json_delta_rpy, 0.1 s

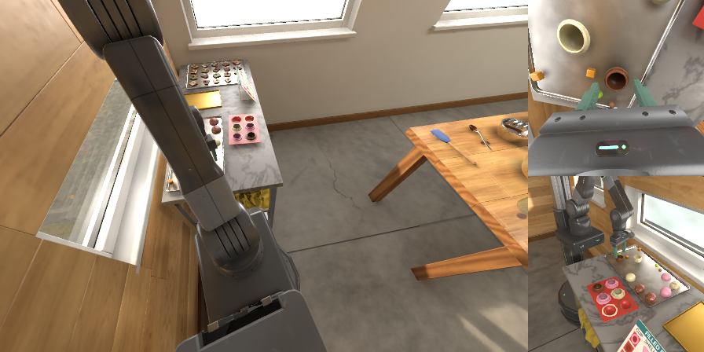R 461 16 64, 0 0 -100, 16 -99 0, 63. Base. Camera -102 -26 692, 52 -21 -83, -37 -93 0

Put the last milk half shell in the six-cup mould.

{"arm": {"position": {"x": 0.2, "y": -0.2, "z": -6.0}}}
